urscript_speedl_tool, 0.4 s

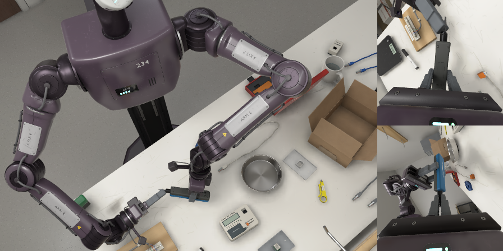R -206 1249 399, 80 -1 61, -16 96 23, 5. L -102 1266 399, -24 93 -28, 4 30 95, 33. Base. Camera 2151, -8 88 46, 100 9 0

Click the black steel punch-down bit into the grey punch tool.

speedl(in_tool([0.012, -0.004, 0.013, -0.23, -0.02, -0.19]), a=5) # right
rq_move(255) # right
speedl(in_tool([0.000, 0.000, 0.000, 0.00, 0.00, 0.00]), a=5) # left
rq_move(253) # left
set_base([0.000, 0.000, 0.000])
